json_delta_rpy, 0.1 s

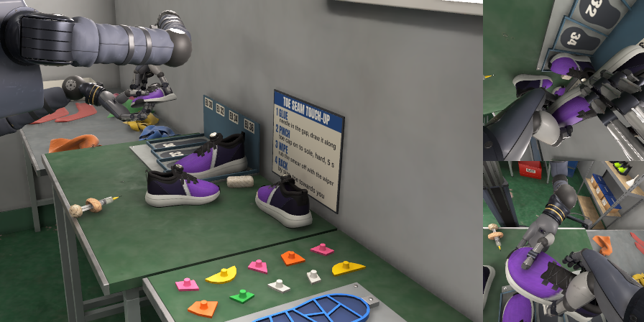R 548 -50 1115, -5 -33 -94, -40 87 -28, 88, tips 15 -5 125, 21 98 126, 4 98 126, -13 99 121, -27 97 106. L 481 -94 1114, 44 -83 35, -8 35 93, 20, tips 15 -29 124, 22 -65 125, 4 -62 125, -11 -57 120, -28 -88 110. Base. Camera -666 -1238 1504, 77 54 -34, 57 -82 0

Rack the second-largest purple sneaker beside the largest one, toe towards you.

{"left": {"grip": 0.05}}
